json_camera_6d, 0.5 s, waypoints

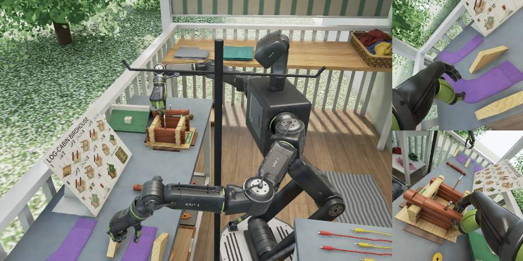R -173 -103 1716, 16 89 43, -19 45 -87, 18, tips 14 30 124, 24 63 125, 7 64 125, -10 43 56, -22 42 51. L -213 336 1001, 3 88 47, 99 6 -16, 36, tips 15 -22 125, 23 -72 125, 6 -73 126, -10 -40 66, -22 -39 59. Base. Camera 942, -3 -85 -53
{"right": {"position": [-0.173, -0.103, 1.716], "rotation": [0.968, -0.062, -0.244, -0.191, 0.453, -0.871], "gripper": 0.018, "thumb": [0.014, 0.030, 0.124], "index": [0.024, 0.063, 0.125], "middle": [0.007, 0.064, 0.125], "ring": [-0.010, 0.043, 0.056], "little": [-0.022, 0.042, 0.051]}, "left": {"position": [-0.213, 0.336, 1.001], "rotation": [0.168, -0.471, 0.866, 0.985, 0.057, -0.160], "gripper": 0.036, "thumb": [0.015, -0.022, 0.125], "index": [0.023, -0.072, 0.125], "middle": [0.006, -0.073, 0.126], "ring": [-0.010, -0.040, 0.066], "little": [-0.022, -0.039, 0.059]}, "base": [0.000, 0.000, 0.000]}

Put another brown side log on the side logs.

{"right": {"position": [-0.172, -0.093, 1.722], "rotation": [0.967, -0.064, -0.246, -0.191, 0.453, -0.871], "gripper": 0.004, "thumb": [0.019, 0.055, 0.114], "index": [0.022, 0.051, 0.121], "middle": [0.005, 0.051, 0.120], "ring": [-0.010, 0.043, 0.056], "little": [-0.021, 0.041, 0.051]}, "left": {"position": [-0.213, 0.337, 1.001], "rotation": [0.168, -0.471, 0.866, 0.985, 0.057, -0.160], "gripper": 0.036, "thumb": [0.015, -0.021, 0.125], "index": [0.023, -0.072, 0.125], "middle": [0.006, -0.073, 0.126], "ring": [-0.010, -0.040, 0.066], "little": [-0.021, -0.039, 0.059]}, "base": [0.000, 0.000, 0.000]}
